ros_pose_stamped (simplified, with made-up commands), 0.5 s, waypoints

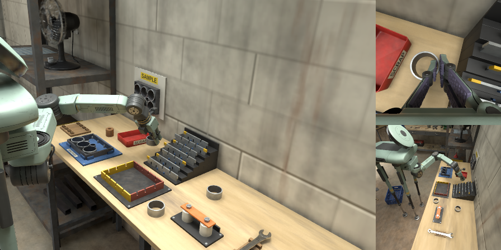R 805 82 67, 57 11 -82, 28 -96 6, 5. Camera -44 -997 697, 65 67 -37, 74 -67 7
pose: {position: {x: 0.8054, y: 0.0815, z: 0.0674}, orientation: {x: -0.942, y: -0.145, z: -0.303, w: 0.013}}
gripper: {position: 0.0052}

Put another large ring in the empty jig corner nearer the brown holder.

pose: {position: {x: 0.7391, y: 0.1538, z: 0.1196}, orientation: {x: -0.941, y: -0.152, z: -0.303, w: 0.015}}
gripper: {position: 0.0000}
